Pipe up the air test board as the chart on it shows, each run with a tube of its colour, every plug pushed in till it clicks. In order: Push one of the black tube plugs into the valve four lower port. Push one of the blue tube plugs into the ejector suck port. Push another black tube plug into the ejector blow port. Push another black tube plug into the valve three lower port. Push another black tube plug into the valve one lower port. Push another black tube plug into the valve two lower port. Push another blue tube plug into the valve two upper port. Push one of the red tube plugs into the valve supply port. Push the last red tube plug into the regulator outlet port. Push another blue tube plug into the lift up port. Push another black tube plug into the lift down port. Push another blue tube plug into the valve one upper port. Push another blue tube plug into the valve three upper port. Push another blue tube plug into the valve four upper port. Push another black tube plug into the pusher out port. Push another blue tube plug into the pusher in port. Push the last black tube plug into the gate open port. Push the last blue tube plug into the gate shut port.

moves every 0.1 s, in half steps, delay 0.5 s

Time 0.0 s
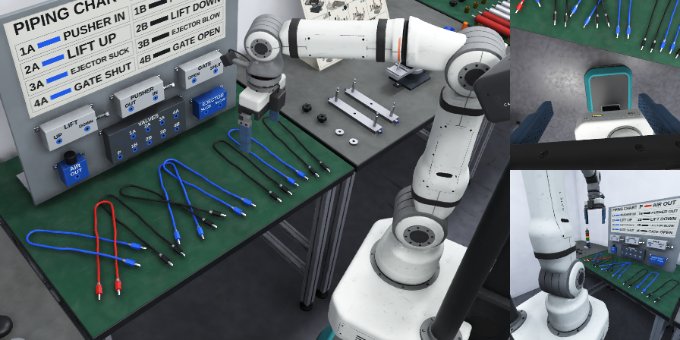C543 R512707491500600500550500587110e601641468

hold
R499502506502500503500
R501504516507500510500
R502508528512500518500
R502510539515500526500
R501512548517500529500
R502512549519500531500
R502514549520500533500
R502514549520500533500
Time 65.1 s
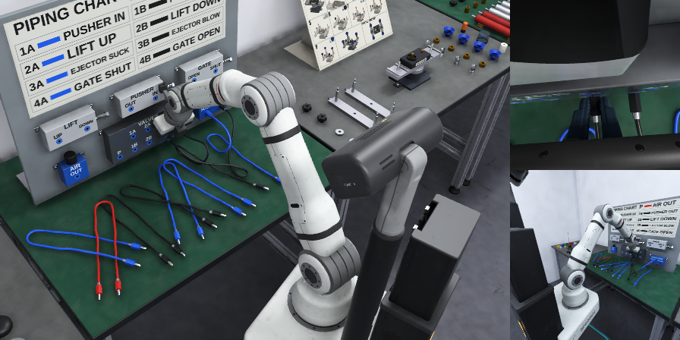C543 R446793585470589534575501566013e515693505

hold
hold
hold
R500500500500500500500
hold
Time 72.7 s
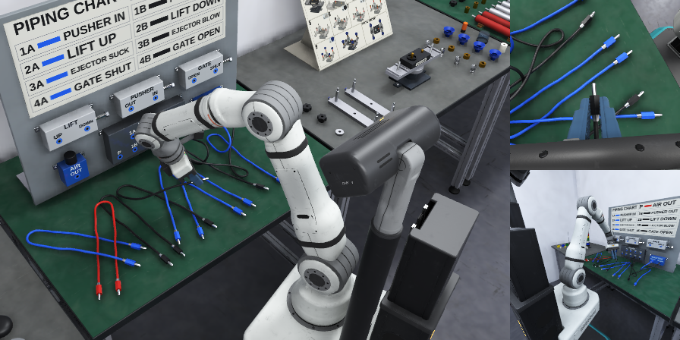C543 R474783532543588520544499410011e517682481

R452514530501428502500
R452518530501430502500
R452522530500430500500
R454526531500430500500
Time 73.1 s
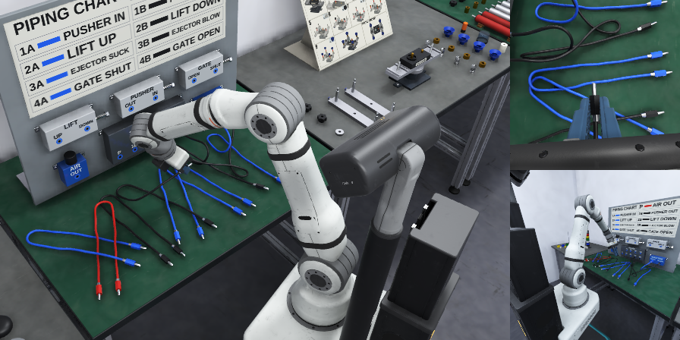C543 R464779539528588539582499442011e518681478

R453528534501428502500
R448530540501430502500
R443532548501434502500
R444532550501444502500
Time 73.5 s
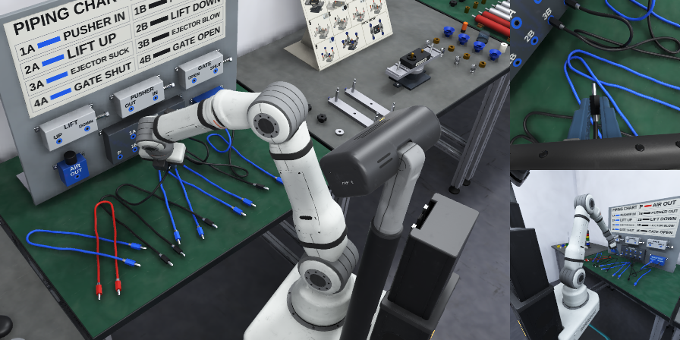C543 R454782545506588548599499489011e519681479

R454528546501458502500
R470518535500474500500
R485508517500488500500
R496502505
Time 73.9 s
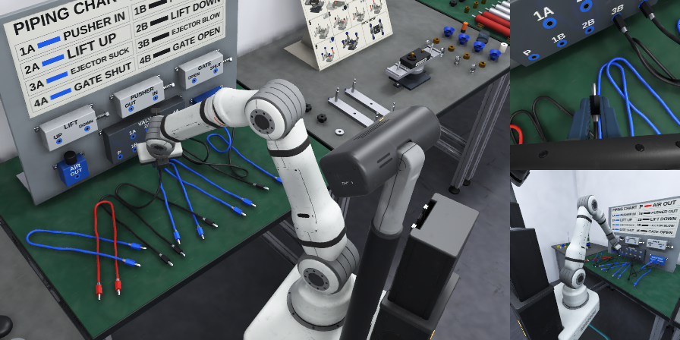C543 R444787551482587545592499539011e517683484

hold
hold
hold
hold
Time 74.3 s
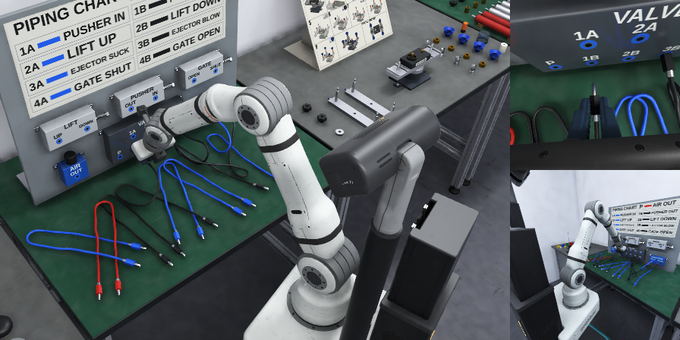C543 R434793561468587537576500565011e512688492

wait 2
R498498504
R494498506497500499500
R494500509
R494500509
R496500508499500498500
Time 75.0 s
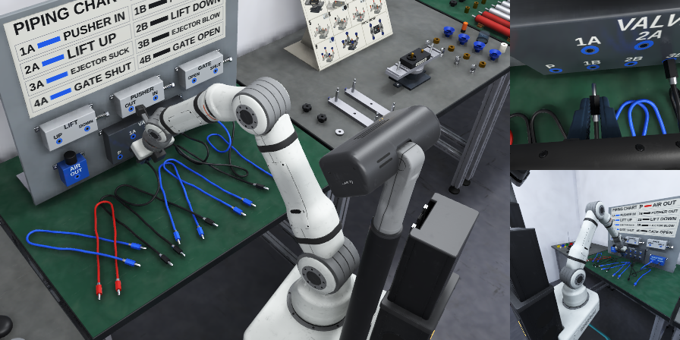C543 R433793561468587537575500566011e512688493

R494498509
R492500510499500498500
R492500510
R492500510
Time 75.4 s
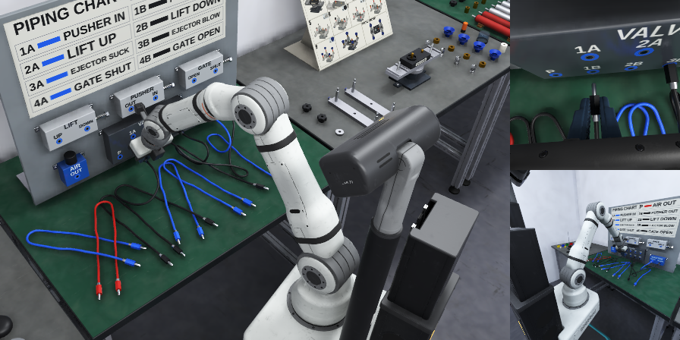C543 R432793563468588536575500566011e511689494

R494500509
R493500507
R491498508
R491500511
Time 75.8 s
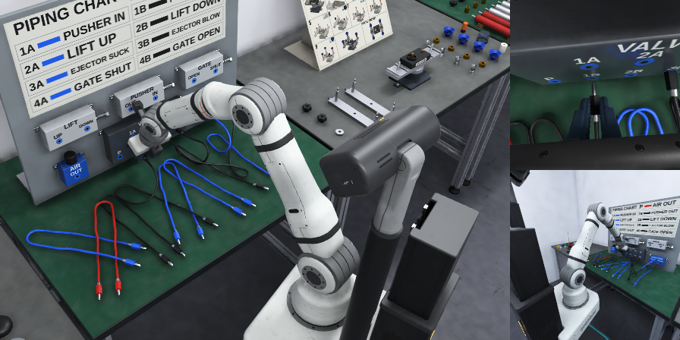C543 R431793565469588535575500566011e510690495

R492500513
R492500513
R492500513
R490502514
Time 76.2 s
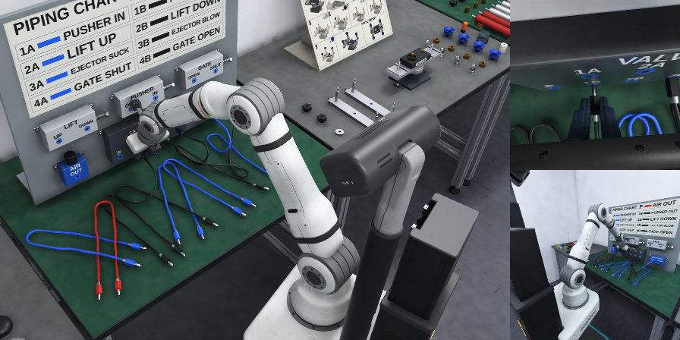C543 R429793566469588535575500567011e509691496

R488502515
R486502519
R488502518
R485502520
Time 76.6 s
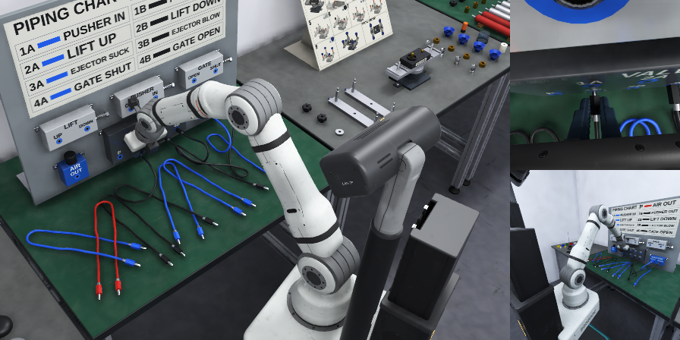C543 R428793567469589535575500567011e507693497

R482502524
R498502504501500502500
hold
hold
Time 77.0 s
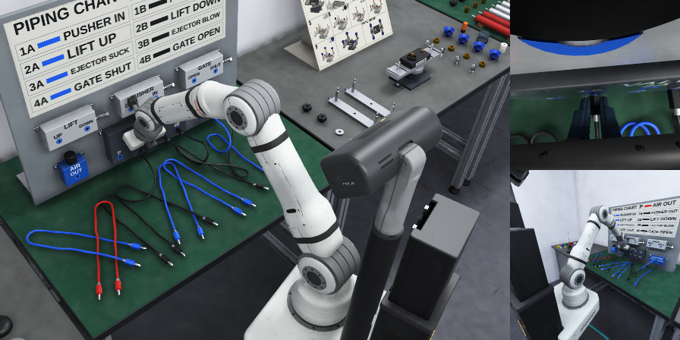C543 R427793568470589534575500567011e506694498

hold
hold
hold
R498500504502502503500
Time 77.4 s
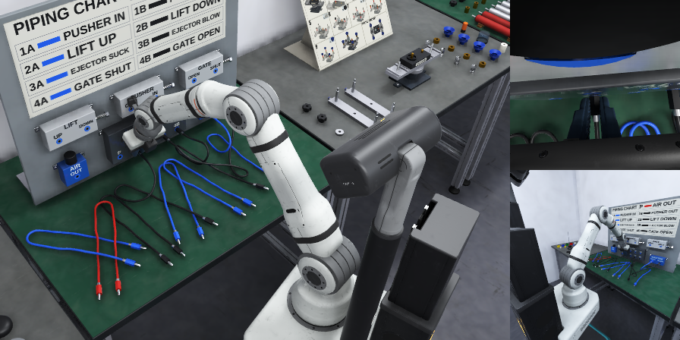C543 R427793569470589534574500567011e506694499

hold
hold
R500500500500500500500
hold
hold
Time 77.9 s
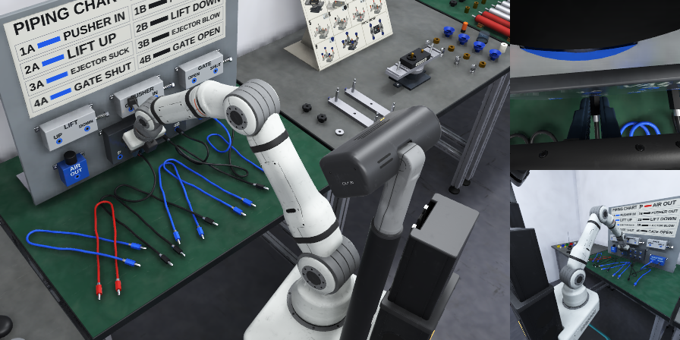C543 R427793569470589534574500567011e507694498

hold
R500500500500500500517
hold
hold
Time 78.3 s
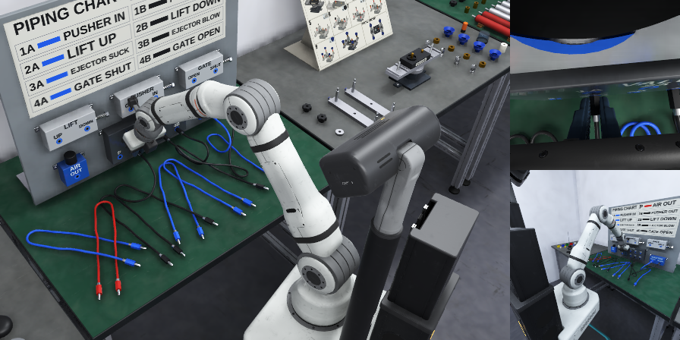C543 R427793569469589534575500567011e507693498

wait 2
R507484493501500502500
R518464480
R531448460501484502500
R538446443500462500500
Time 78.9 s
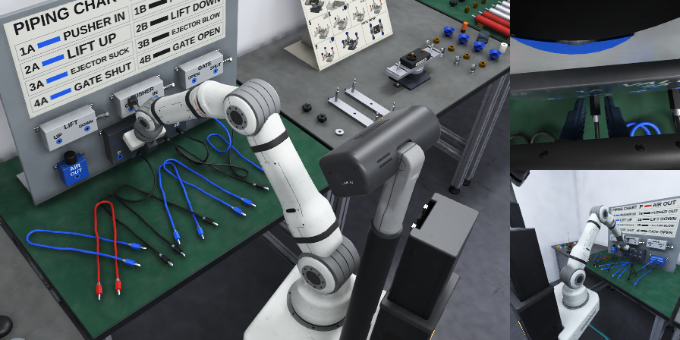C543 R427793569469589534575500567028e507693498

R538456435500444500500
R533470439500436500500
R528484442500432500500
R528488445500430500500
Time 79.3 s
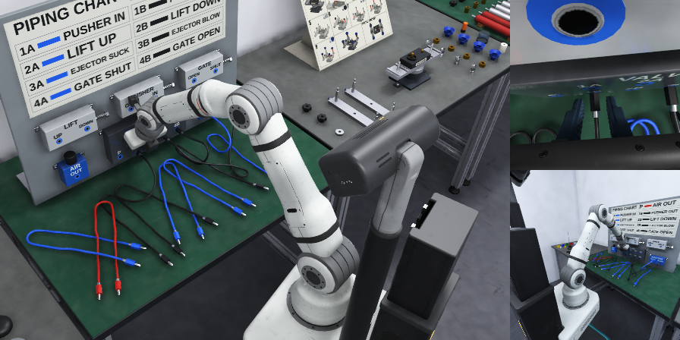C543 R429790567468588535575500567028e509691496

R526488446500430500500
R525490447500430500500
R525494447498430501500
R525494447498430501500
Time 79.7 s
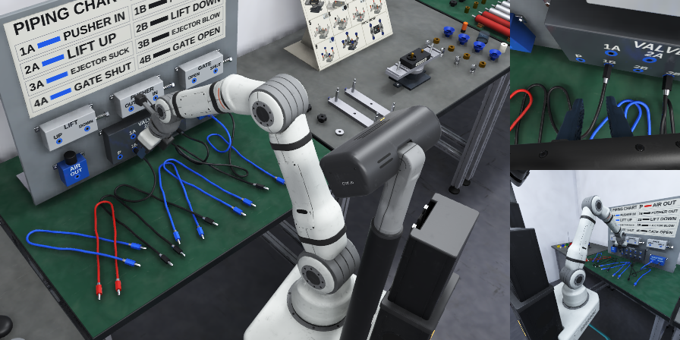C543 R436781555458588523548500588028e521683489

R526496449500430500500
R525498447500430500500
R526502449497430499500
R524504450497432499500
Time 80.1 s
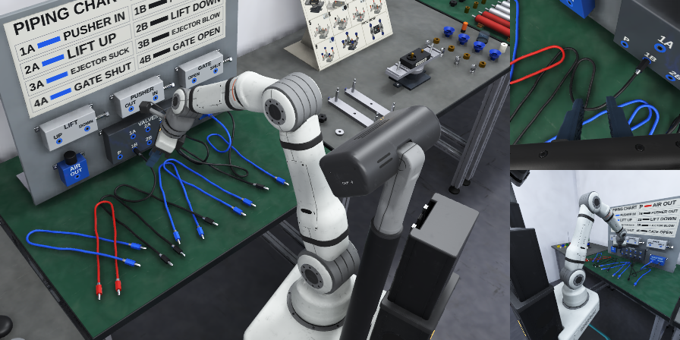C543 R442778544452588501501500600028e526680487

R525508452500432500500
R524510450500432500500
R524514450498430501500
R524516453497432499500
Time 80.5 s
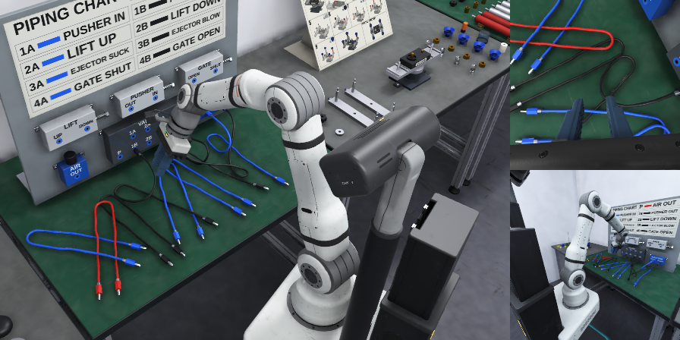C543 R447778533457587478453499588028e527680488

R524518453499432498500
R522520454500432500500
R522522454498432501500
R523524455497432499500
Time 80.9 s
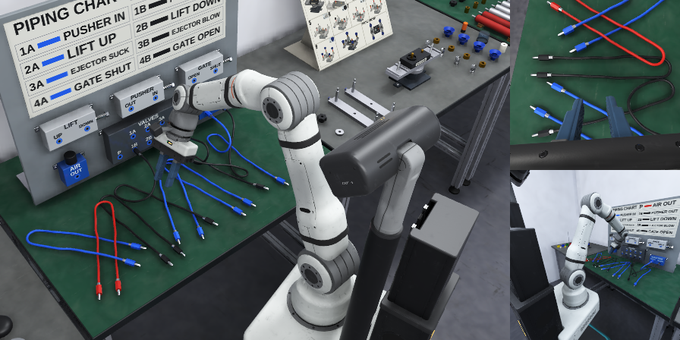C543 R452779523473587460417500556028e525682489

R523526455499432498500
R522526454499432498500
R523530455500432500500
R523536455500432500500
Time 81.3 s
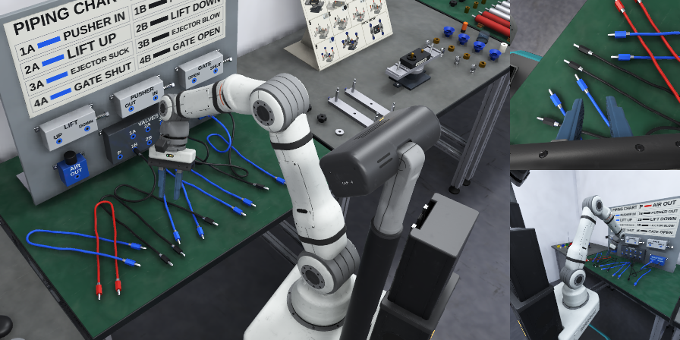C543 R457783513495587451400500510028e520684490

R519534463499444498500
R512528475500462500500
R507516488500480500500
hold
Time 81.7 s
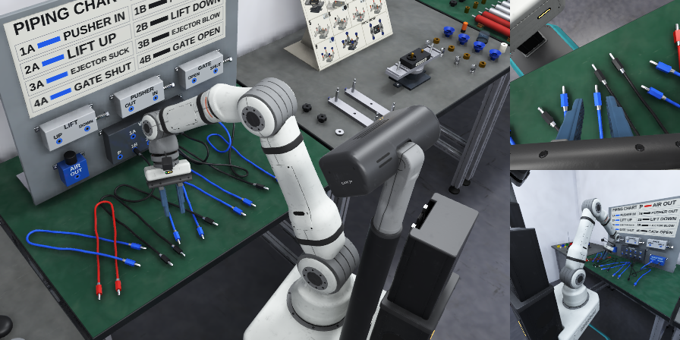C543 R462788504519586454408500462028e514685487

R500500500
hold
R499500498
R492504488
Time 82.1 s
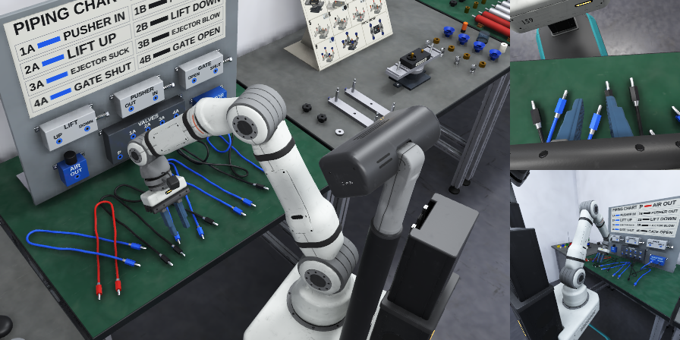C543 R466795496536586465430500429028e509687483

R483508475
R475512466501502502500
R471514461
R470516460501502502500
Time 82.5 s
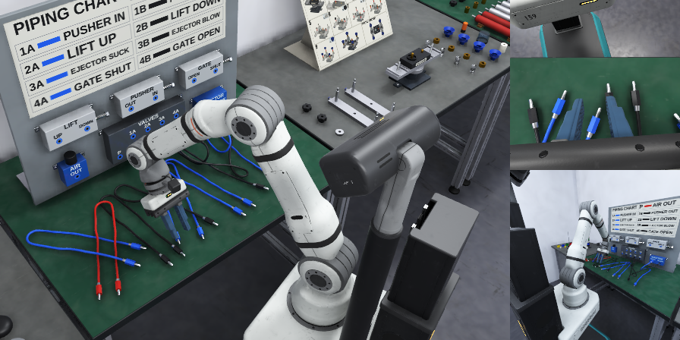C543 R466796496537586466432500427028e508687483

R472520459501502502500
R479528469
R485538478
R491536490
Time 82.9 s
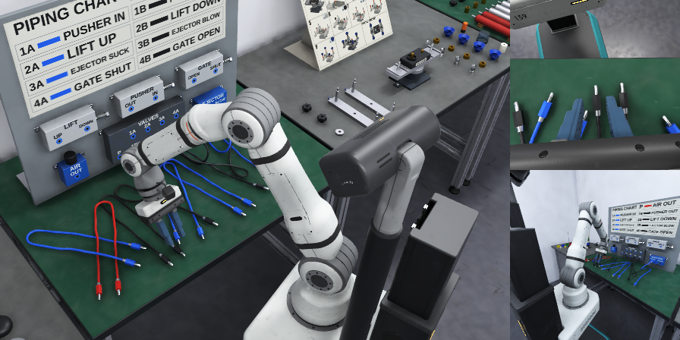C543 R462797491536587466431500427028e506687482

R497526495
R502512499
R501504502
hold
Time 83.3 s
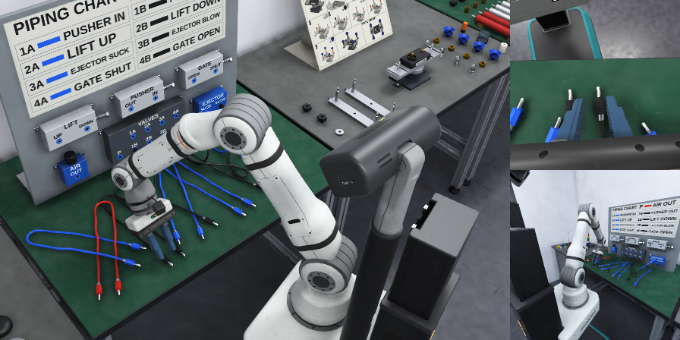C543 R458802483536587466431500428028e502689479

hold
R501504502500500500471
hold
hold
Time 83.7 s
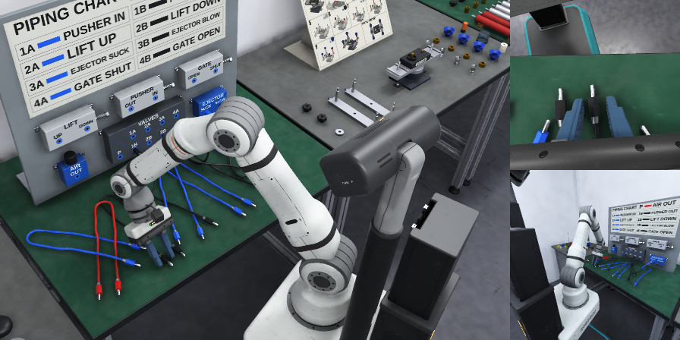C543 R457807482535587466431500428028e499692480

hold
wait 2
R502502499
R502500499
R502490499
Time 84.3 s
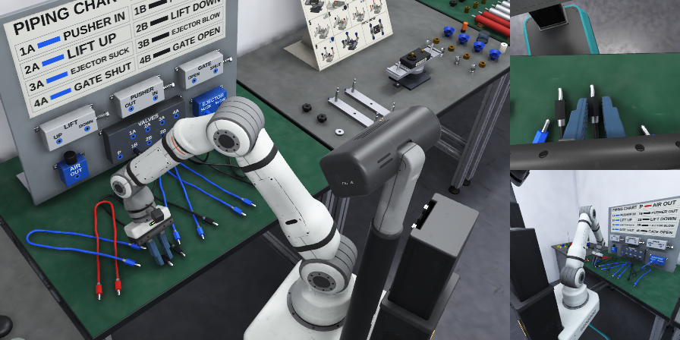C543 R457807482535587466431500428014e499692480

R502466499
R500444507500510500500
R497430528500532500500
R496432548500552500500
R498444557500562500500
R496456558500566500500
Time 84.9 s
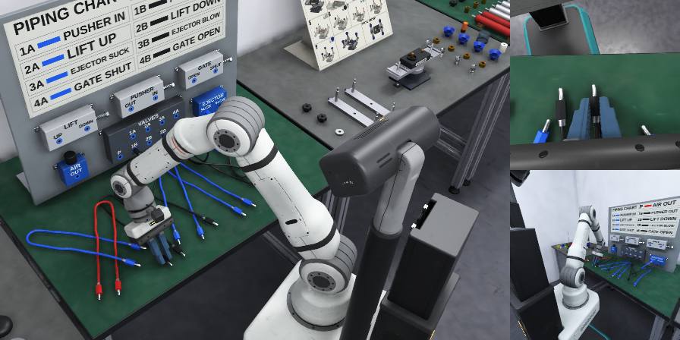C543 R457806482535587466431500428011e499691480

R495464561500568500500
R495468561500568500500
R495472561500566500500
R495474561500566500500
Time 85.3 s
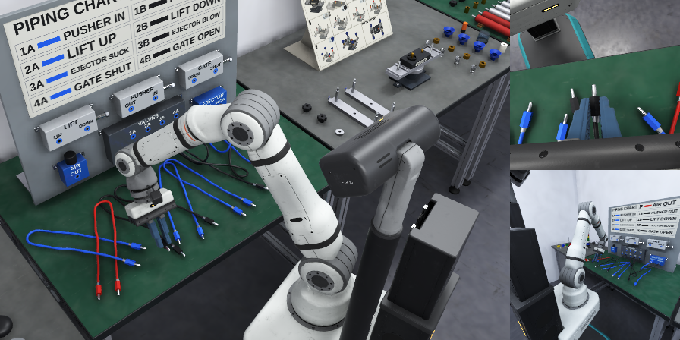C543 R456794487528587460418500443011e507687481

R495476561500568500500
R495480561500568500500
R495484561500566500500
R497488563500566500500
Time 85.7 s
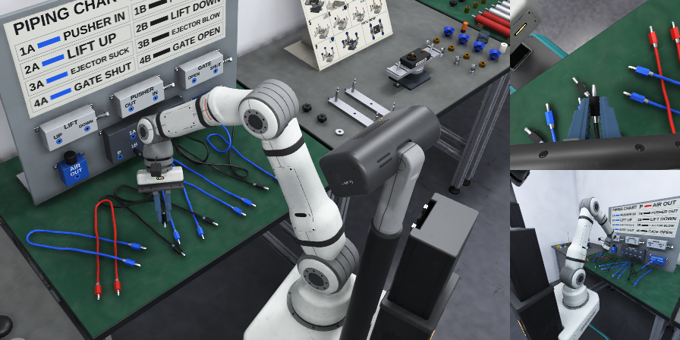C543 R455785500506587451401500488011e516684485

R497492563500568500500
R497496563501568502500
R495502561503568501500
R497508563502568499500
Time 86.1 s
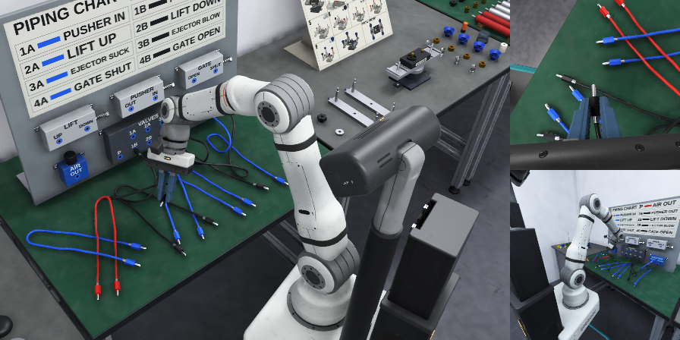C543 R454781512482587454406500535011e523681487

R497510563500566500500
R497514563500566500500
R498516562500568500500
R497520560502568499500
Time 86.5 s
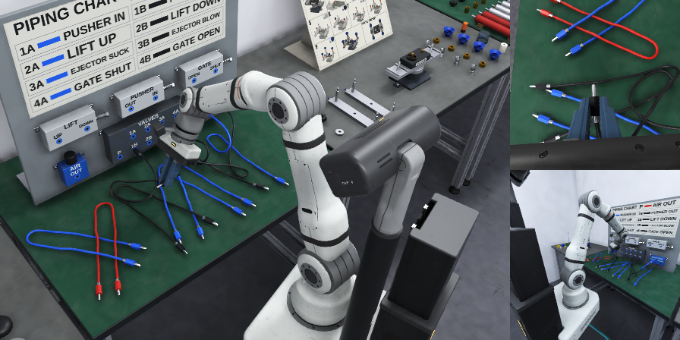C543 R453779525463587467434500575011e528680487

R497522563502568499500
R493520565503568501500
R492520566501568502500
R487522562501564502500
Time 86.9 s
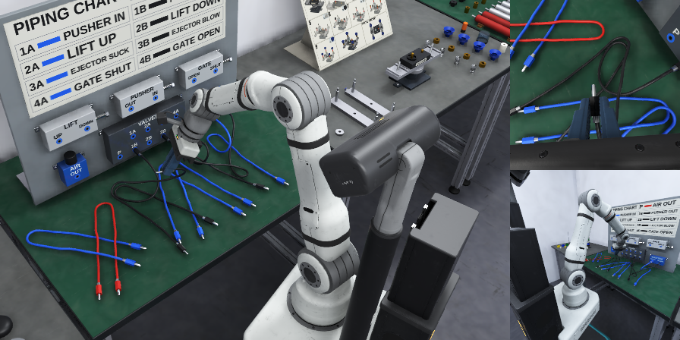C543 R452781538452587487476500597011e531679487

R480524559500558500500
R473524557502554499500
R471522551502546499500
R470520542501536502500
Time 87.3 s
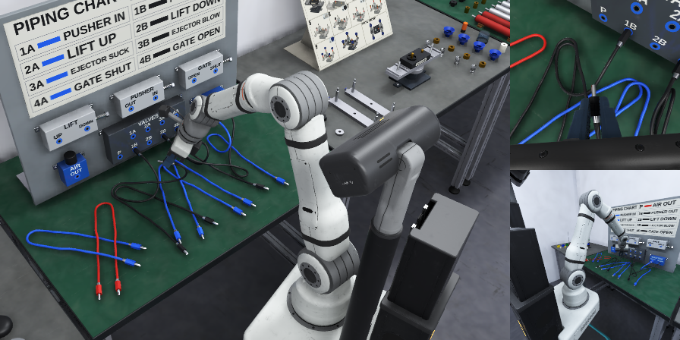C543 R451785551452587512524500597011e529680488

R480514528501524502500
R489506512
R498500501
hold
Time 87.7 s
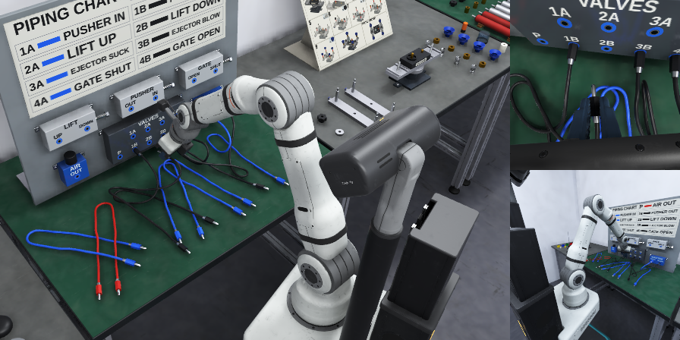C543 R447790564461587531562500579011e522684492

hold
hold
hold
hold
